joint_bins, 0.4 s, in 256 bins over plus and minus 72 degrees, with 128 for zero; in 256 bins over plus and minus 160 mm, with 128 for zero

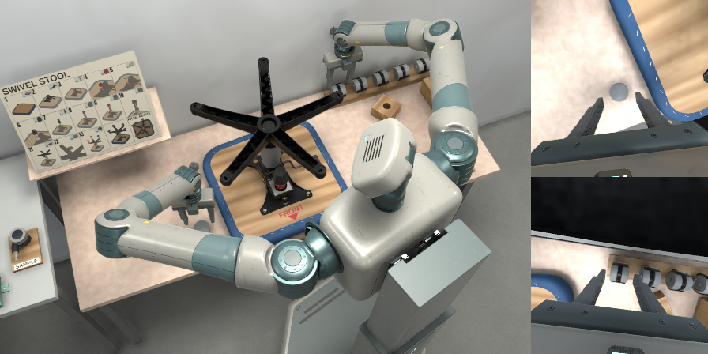R joints 83 47 -110 72 -90 62 -136, 691 -428 116, 6 -1 -100, -28 -96 0, 64. L joints 88 44 -125 106 77 -56 35, 539 275 84, 0 0 -100, -52 -85 0, 74. Torso joints 756. Base. Camera -286 512 1784, 42 -26 -87, -58 -82 -4

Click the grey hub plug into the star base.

128 128 128 128 128 128 128 128 124 127 128 124 126 130 128 148 128 128 128 128
